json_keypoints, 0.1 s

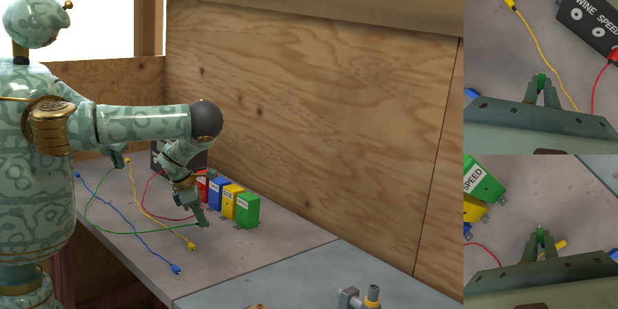R 468 -192 69, 37 -20 -90, -49 -87 -1, 14. L 457 345 66, 38 17 -91, 40 -92 0, 14. Base. Camera -307 -1327 752, 57 75 -33, 81 -59 6
{"right": {"points": [423.6, -167.0, 177.4, 476.7, -176.8, 69.0, 460.1, -206.2, 68.7]}, "left": {"points": [411.6, 324.9, 175.6, 463.8, 329.5, 66.3, 450.4, 360.5, 66.4]}, "base": [0.0, 0.0, 0.000]}

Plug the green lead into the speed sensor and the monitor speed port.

{"right": {"points": [451.0, -162.5, 177.0, 502.6, -169.9, 68.4, 495.7, -188.7, 68.3]}, "left": {"points": [442.9, 314.0, 175.0, 493.8, 317.5, 65.9, 488.3, 336.7, 65.8]}, "base": [-0.1, 0.0, 0.000]}
